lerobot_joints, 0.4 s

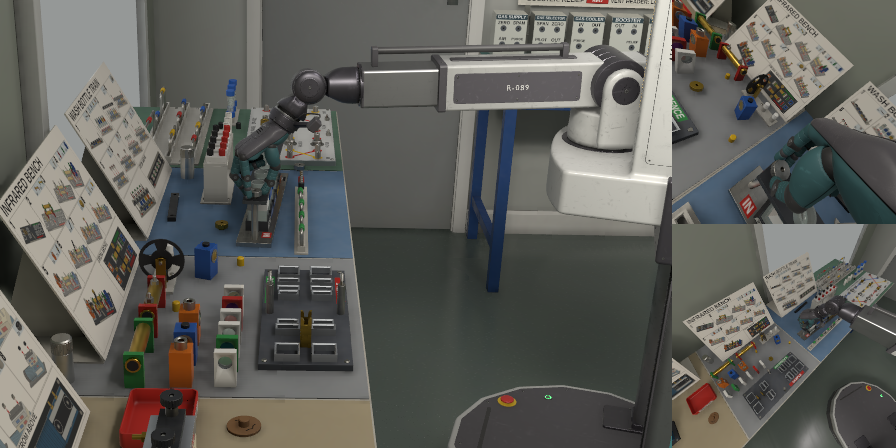R joints -21 88 131 11 -53 -18, 700 295 119, -1 0 -100, 82 57 -1, 20, tips 15 31 121, 24 66 123, 6 66 123, -8 29 70, -17 30 60. Torso joints 640. Base. Camera 61 2127 849, 23 -90 -38, -96 -26 3
{"j1.pos": -20.9, "j2.pos": 88.2, "j3.pos": 130.5, "j4.pos": 10.7, "j5.pos": -52.9, "j6.pos": -17.7, "grip.pos": 21, "thumb_x.pos": 14.8, "thumb_y.pos": 31.4, "thumb_z.pos": 121.3, "index_x.pos": 24.2, "index_y.pos": 65.5, "index_z.pos": 123.3, "middle_x.pos": 6.3, "middle_y.pos": 66.3, "middle_z.pos": 122.9, "ring_x.pos": -8.1, "ring_y.pos": 29.0, "ring_z.pos": 69.6, "little_x.pos": -16.6, "little_y.pos": 30.0, "little_z.pos": 60.0, "t1.pos": 639.5, "forward.pos": 0.0, "left.pos": 0.0, "turn_left.pos": 0.0}

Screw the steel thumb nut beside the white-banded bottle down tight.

{"j1.pos": -30.3, "j2.pos": 88.1, "j3.pos": 146.9, "j4.pos": -30.1, "j5.pos": -65.3, "j6.pos": 56.2, "grip.pos": 5, "thumb_x.pos": 16.6, "thumb_y.pos": 40.9, "thumb_z.pos": 117.7, "index_x.pos": 22.9, "index_y.pos": 57.3, "index_z.pos": 121.2, "middle_x.pos": 6.3, "middle_y.pos": 61.2, "middle_z.pos": 120.8, "ring_x.pos": -8.1, "ring_y.pos": 28.7, "ring_z.pos": 64.7, "little_x.pos": -15.6, "little_y.pos": 31.0, "little_z.pos": 58.0, "t1.pos": 639.5, "forward.pos": 0.0, "left.pos": -0.1, "turn_left.pos": 0.0}
